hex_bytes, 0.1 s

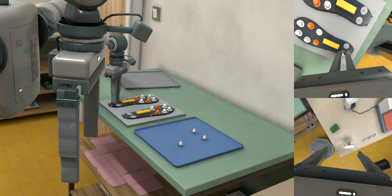R -86 274 470, 0 100 0, -5 0 -100, 128. L -107 560 1432, 0 100 1, -42 1 -91, 17. Base. Camera 595, 2 36 93, 100 -7 0

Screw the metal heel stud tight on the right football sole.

800800800800800800000800800800800800800FF5800800800
